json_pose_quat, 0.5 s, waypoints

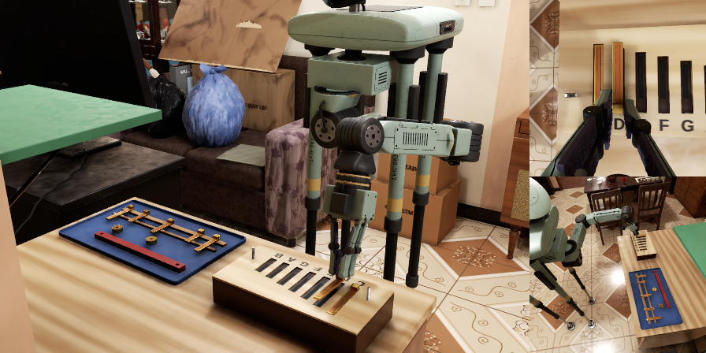R 722 285 101, 36 8 -93, 0 -100 -9, 13. Base. Camera 1513 684 612, -76 -55 -35, -59 81 0
{"arm": {"position": [0.722, 0.285, 0.101], "rotation": [0.045, -0.982, 0.008, -0.184], "gripper": 0.013}, "base": [0.000, 0.000, 0.000]}

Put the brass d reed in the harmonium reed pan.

{"arm": {"position": [0.720, 0.283, 0.091], "gripper": 0.000}}
